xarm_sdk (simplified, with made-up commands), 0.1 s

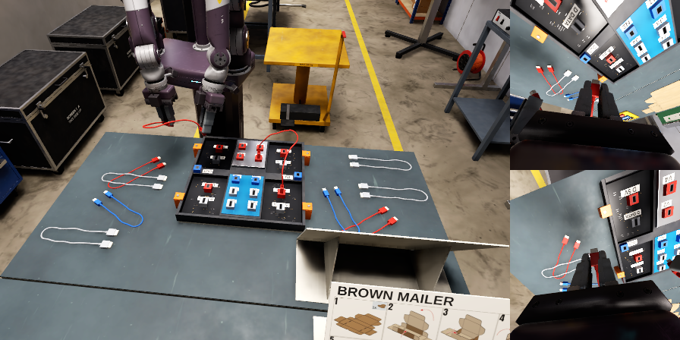R 355 65 202, 1 11 -99, -11 99 11, 17. L 375 218 223, 38 -12 -92, 63 76 16, 17. Base. Camera 1111 658 837, -68 -25 -69, -34 94 0
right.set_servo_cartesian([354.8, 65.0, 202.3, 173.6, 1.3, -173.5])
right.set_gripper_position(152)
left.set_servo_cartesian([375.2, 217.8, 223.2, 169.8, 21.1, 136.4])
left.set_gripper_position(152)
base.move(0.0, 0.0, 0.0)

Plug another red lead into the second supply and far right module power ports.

right.set_servo_cartesian([372.5, 73.4, 204.4, 174.3, 6.6, -169.4])
right.set_gripper_position(0)
left.set_servo_cartesian([377.8, 221.4, 224.6, 169.9, 22.8, 134.2])
left.set_gripper_position(0)
base.move(-0.1, 0.0, 0.0)
